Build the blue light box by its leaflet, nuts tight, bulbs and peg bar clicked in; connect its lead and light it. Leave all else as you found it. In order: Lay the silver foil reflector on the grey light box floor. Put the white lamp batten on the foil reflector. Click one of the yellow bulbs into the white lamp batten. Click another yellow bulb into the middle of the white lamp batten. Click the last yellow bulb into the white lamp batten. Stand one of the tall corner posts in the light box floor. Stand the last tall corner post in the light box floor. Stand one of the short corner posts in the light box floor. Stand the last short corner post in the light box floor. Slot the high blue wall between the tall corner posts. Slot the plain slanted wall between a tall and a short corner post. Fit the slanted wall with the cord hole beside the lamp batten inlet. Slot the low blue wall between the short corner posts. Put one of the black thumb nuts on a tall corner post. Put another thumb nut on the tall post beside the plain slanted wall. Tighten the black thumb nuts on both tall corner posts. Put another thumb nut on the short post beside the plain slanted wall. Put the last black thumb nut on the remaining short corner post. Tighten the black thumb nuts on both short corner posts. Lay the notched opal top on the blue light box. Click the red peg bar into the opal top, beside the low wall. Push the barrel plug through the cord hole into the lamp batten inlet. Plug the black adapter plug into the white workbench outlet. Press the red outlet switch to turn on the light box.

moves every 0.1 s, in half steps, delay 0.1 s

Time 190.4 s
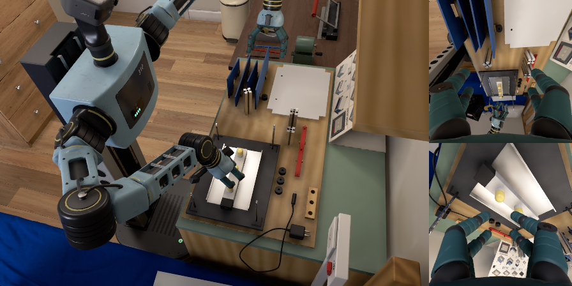C553 R495714381538591519452501588032t519476631i519524631m481524631r481476631e428639315 L530683484488593466593500464100t519558631i519442631m481442631r481558631e473645543

hold
hold
R497472495500498500500t499490500i500510500m500510500r500490500 L500474490t500490500i500510500m500509500r500491500
R494448485499494502500t499478500i500522500m500522500r500478500 L507460475t500488500i500512500m500511500r500489500
R488438454499482502500t500468500i500532500m500532500r500468500 L521478442496498502500t500488500i500512500m500511500r500489500
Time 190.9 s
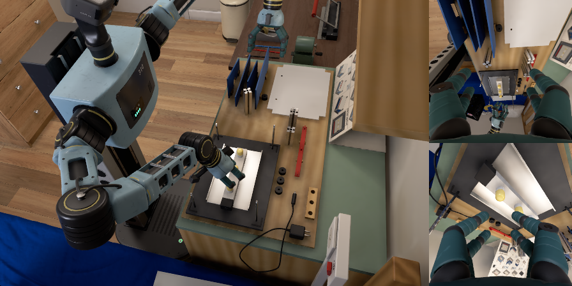C553 R495712381538591519452501588042t519471631i519529631m481529631r481471631e427639315 L530681484488593466593500464090t519552631i519447631m481446632r481554632e473644543

R480448417497470503500t500476500 L532516413493496502500t500488500i500512500m500511500r500489500
R477460389498456506500 L543550390489496504500t500488500i500512500m500511500r500489500
R475468376496448507500 L546564383486494504500t500488500i500512500m500511500r500489500
R472472374496440507500 L548570381483494505500t500488500i500512500m500511500r500489500
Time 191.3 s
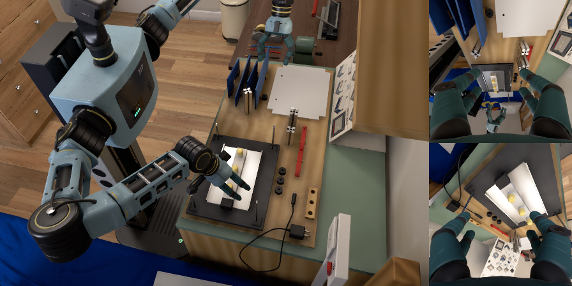C553 R492704368532592524437501578097t518443631i519556631m481556631r481444631e415642310 L536684470486592463594501466060t519537631i519461631m481460632r481541632e480641536

R472472374495436506500i500501500e446526487 L546572383482492503500t500495500i500510500m500512500r500488500e562512424
R470472375493434505500 L545570385483492502500t500496500i500505500m500505500r500495500e559518422
R472472376493436505500 L544570389485494503500i500504500m500505500r500495500e551522418
R473474378493442505500 L537572407487494500500t500496499i500505499m500505499r500495499
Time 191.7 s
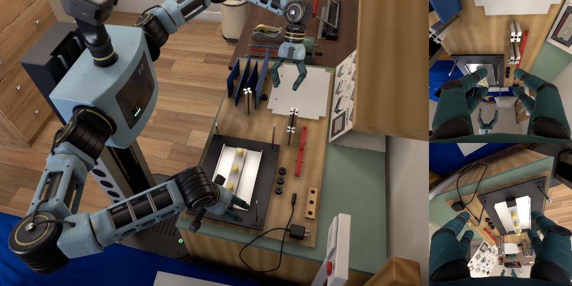C553 R487698345518593531412501547099t518442631i519558631m481558631r481442631e403648308 L545696448484587454595501469041t519528631i519471631m481470632r481530632e493643520

R472476382493448505500 L528572427490496500500t500491498i500513497m500513497r500487497
R475480395493458505500 L516564459493496499500t501500500i500501500m500501500r500498500
R478486413495470503500 L505552481t500503501i500497501
R484500443496482502500 L500534497m500495501
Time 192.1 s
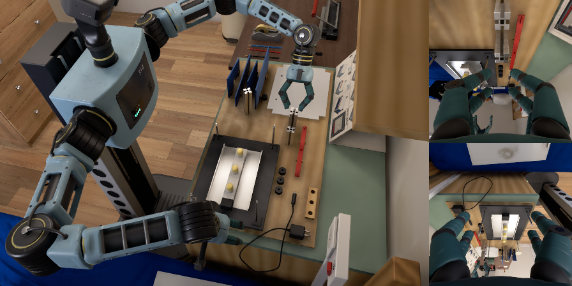C553 R483695328508594533403500525099t518442631i519558631m481558631r481442631e402649307 L549706438484585450596501471031t519524631i519478630m481477631r481524631e497647513

R490516468 L499518502
R494518488
Lr500501500
L499500502
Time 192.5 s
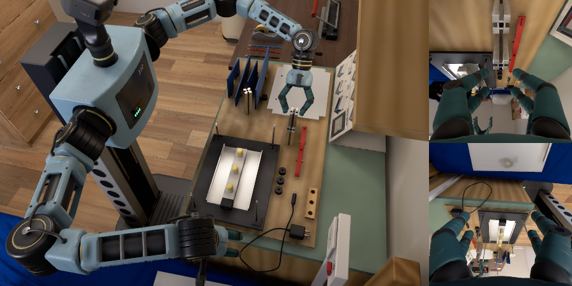C553 R482697323506595532402500519099t518442631i519558631m481558631r481442631e402650307 L549710438485585449596500471038t519527631i519474631m481473631r481526631e498649512

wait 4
L499500504
R497498503
hold
hold
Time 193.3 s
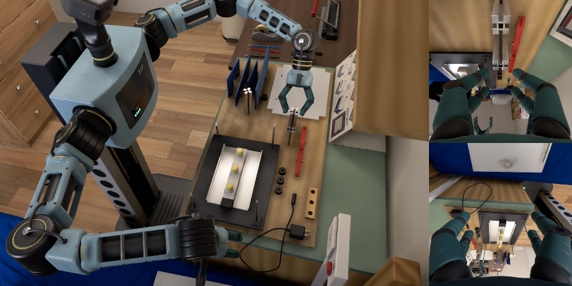C553 R482698323506595532402500519099t518442631i519558631m481558631r481442631e402650307 L549710438485585449596500471038t519527631i519474631m481473631r481527631e498649512

hold
L497518503500504500500
R499500502 L497536503500506500500
L497544503500506500500
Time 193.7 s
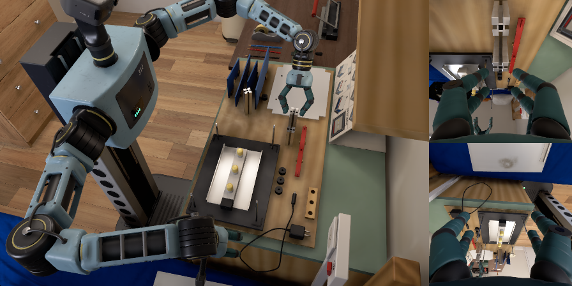C553 R482697323506595532402500519099t518442631i519558631m481558631r481442631e402650307 L549712438484585450595500470038t519527631i519474631m481473631r481527631e498650512

L497540503
L497526503
hold
hold
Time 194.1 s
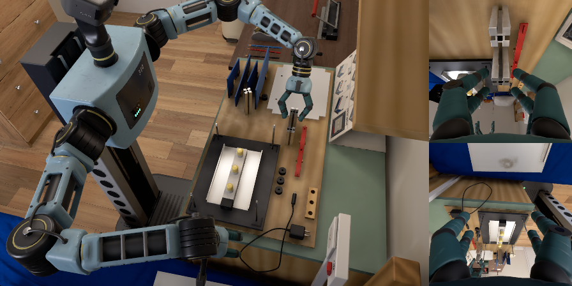C553 R482698323506595532402500519099t518442631i519558631m481558631r481442631e402650307 L549717439483585450595500468038t519527631i519474631m481473631r481527631e498653511

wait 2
Lt500495500i500505500m500505500r500494500
hold
Lt500494500i500505500m500505500r500494500
Lt500494500i500505500m500505500r500494500
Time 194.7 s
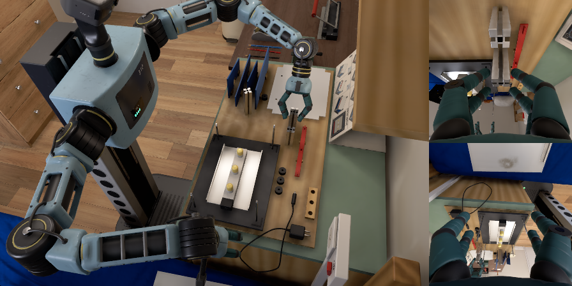C553 R482698323506595532402500519099t518442631i519558631m481558631r481442631e402650307 L549718439483585450595500468031t519524631i519477631m481476631r481523631e498653511

Lt500494500i500505500m500505500r500494500
Lt500494500i500505500m500505500r500494500
Lt500500499i500501500m500505500r500494500
Lm500505500r500494500
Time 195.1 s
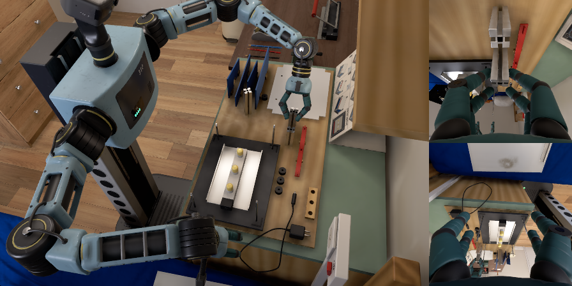C553 R482698323506595532402500519099t518442631i519558631m481558631r481442631e402650307 L549718439483585450595500468022t519518632i519480632m481482631r481516631e498653511

Li500501499m500505500r500494500
Lm500505500r500494500
Lm500505500r500494500
Lt500501500m500505500r500495500
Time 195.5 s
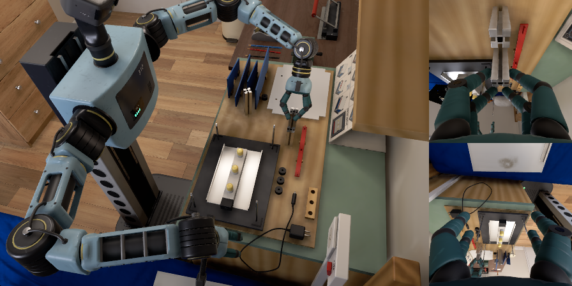C553 R482698323506595532402500519099t518442631i519558631m481558631r481442631e402650307 L549718439483585450595500468024t519520631i519480631m481487631r481510631e498653511

Lm500505500
Lm500505500
Lt500496499i500506498m500505497r500494497
Lt500489497i500516495m500514493r500484492
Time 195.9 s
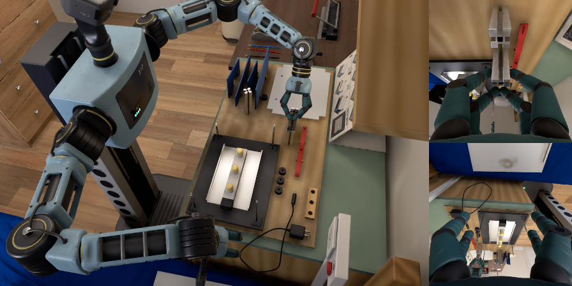C553 R482698323506595532402500519099t518442631i519558631m481558631r481442631e402650307 L549718439483585450595500468025t519521631i519480631m481492632r481506632e498653511

Lt500485495i500523491m500521488r500477487
Lt500486495i500522491r500478487
Lt500485494i500522490m500522487r500478486
Li500522490r500478486
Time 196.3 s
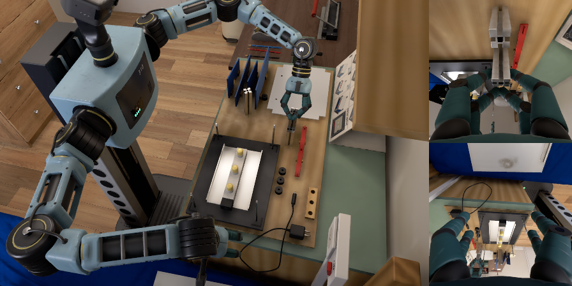C553 R482698323506595532402500519099t518442631i519558631m481558631r481442631e402650307 L549718439483585450595500468019t519518630i519483631m481493631r481504631e498653511

Li500523490r500477486
Lt500485494
Li500524489m500523486r500476485
Lt500484494
L499492502i500525489m500524486
L499466502
L499434502
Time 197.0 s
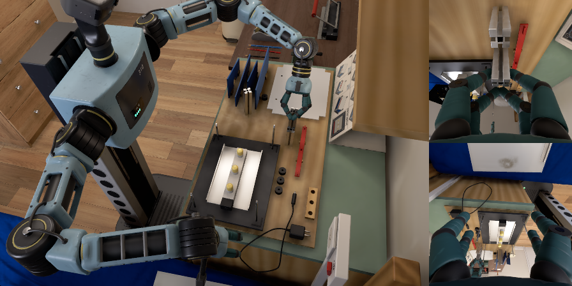C553 R482698323506595532402500519099t518442631i519558631m481558631r481442631e402650307 L549717439483585450595500468019t519518630i519483631m481493630r481503631e498653511

L497398500
L496374499
L496360499e489442494
L494358492
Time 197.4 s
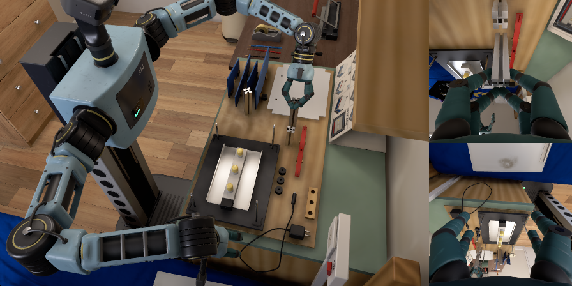C553 R482698323506595532402500519099t518442631i519558631m481558631r481442631e402650307 L549698439484585450595500469019t519518630i519483631m481493631r481503631e497645513

L484366472
L472382446
L457414416
L448444393500500500500
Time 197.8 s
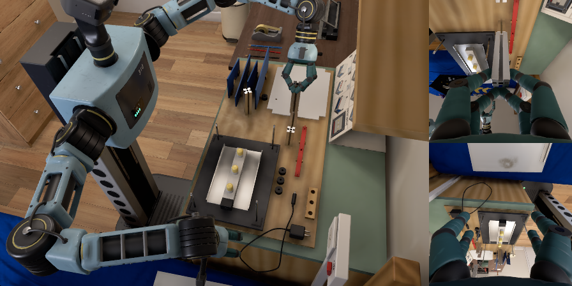C553 R482698323506595532402500519099t518442631i519558631m481558631r481442631e402650307 L547680433483585450595500469019t519518630i519483631m481493630r481503631e496638510

L444472379
L440486374500498500500
L439494373e504482426
L437498374e502484422
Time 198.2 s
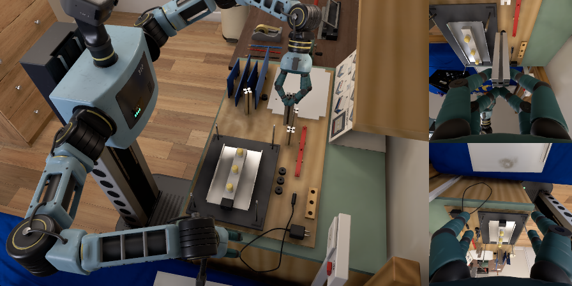C553 R482698323506595532402500519099t518442631i519558631m481558631r481442631e402650307 L538675413484585450595500469019t519518630i519483631m481493630r481503631e497634500

L437498374497498500500e499486416
L439500373
L439500373
L440500374498498499500
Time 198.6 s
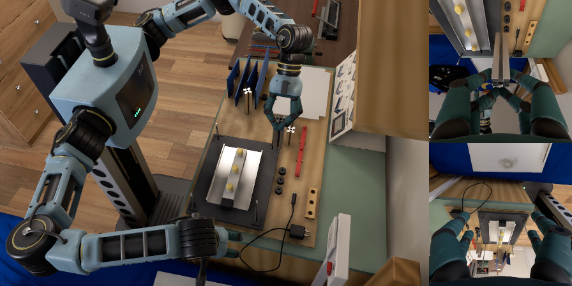C553 R482698323506595532402500519099t518442631i519558631m481558631r481442631e402650307 L528675392484585450595501469019t519518630i519483631m481493630r481503631e497631487

L440498374
L439498373498496499500
L440498374
L441500377
